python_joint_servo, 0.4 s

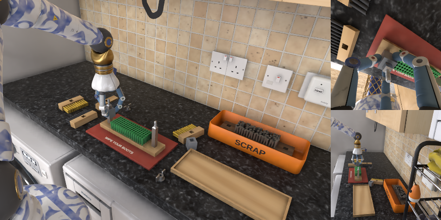R joints -61 44 -50 92 35 61 93, 508 229 77, 2 -3 -100, -1 -100 3, 27, tips 0 -18 145, 21 11 146, -19 11 146. Torso joints 572. Base. Camera 25 -342 526, 71 48 -51, 59 -81 6
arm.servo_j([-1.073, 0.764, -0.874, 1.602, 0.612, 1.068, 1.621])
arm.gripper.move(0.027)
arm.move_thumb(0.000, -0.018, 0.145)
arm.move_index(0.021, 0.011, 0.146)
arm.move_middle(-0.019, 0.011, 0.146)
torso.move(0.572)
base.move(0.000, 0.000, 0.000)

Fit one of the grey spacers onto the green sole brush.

arm.servo_j([-1.059, 0.796, -0.843, 1.628, 0.641, 1.011, 1.604])
arm.gripper.move(0.012)
arm.move_thumb(0.000, -0.011, 0.142)
arm.move_index(0.006, 0.006, 0.139)
arm.move_middle(-0.005, 0.006, 0.140)
